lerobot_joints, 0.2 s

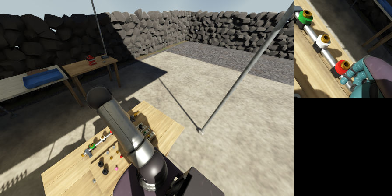R joints -2 56 -23 116 123 44 -149, 488 -54 73, 0 0 -100, 92 39 0, 21, tips 15 22 124, 15 72 125, 6 44 73, -10 40 64, -22 39 59. Torso joints 846. Base. Camera 0 93 886, 51 -53 -68, -72 -69 0
{"j1.pos": -1.9, "j2.pos": 55.7, "j3.pos": -23.2, "j4.pos": 116.4, "j5.pos": 122.8, "j6.pos": 44.2, "j7.pos": -148.7, "grip.pos": 22, "thumb_x.pos": 15.1, "thumb_y.pos": 22.1, "thumb_z.pos": 124.0, "index_x.pos": 15.4, "index_y.pos": 71.9, "index_z.pos": 125.2, "middle_x.pos": 6.1, "middle_y.pos": 43.7, "middle_z.pos": 73.4, "ring_x.pos": -9.8, "ring_y.pos": 40.1, "ring_z.pos": 64.5, "little_x.pos": -21.6, "little_y.pos": 39.4, "little_z.pos": 58.5, "t1.pos": 845.9, "forward.pos": 0.0, "left.pos": 0.0, "turn_left.pos": 0.0}

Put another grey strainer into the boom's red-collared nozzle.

{"j1.pos": -5.7, "j2.pos": 57.7, "j3.pos": -22.5, "j4.pos": 123.5, "j5.pos": 131.1, "j6.pos": 49.0, "j7.pos": -158.0, "grip.pos": 22, "thumb_x.pos": 15.3, "thumb_y.pos": 22.4, "thumb_z.pos": 124.1, "index_x.pos": 15.3, "index_y.pos": 72.2, "index_z.pos": 125.1, "middle_x.pos": 6.0, "middle_y.pos": 43.8, "middle_z.pos": 74.4, "ring_x.pos": -9.9, "ring_y.pos": 40.1, "ring_z.pos": 65.9, "little_x.pos": -21.0, "little_y.pos": 39.5, "little_z.pos": 59.3, "t1.pos": 845.8, "forward.pos": -0.2, "left.pos": 0.2, "turn_left.pos": 0.0}
